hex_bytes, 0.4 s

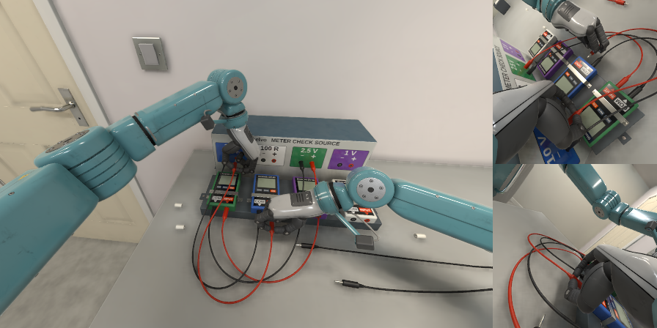R 53 388 252, -34 94 7, -94 -34 7, 0, tips 18 36 106, 19 56 108, 7 45 63. L -35 337 406, -43 90 6, -89 -44 12, 0, tips 19 -36 106, 19 -56 107, 7 -45 63. Base. Head 6 38. Camera 421, 0 61 79, 100 0 0

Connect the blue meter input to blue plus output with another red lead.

7DC7FE80F80281A809FFF8008008008008008008008008007DF7F67FD8047F385BFFF800800800800800800800800800800800800800800
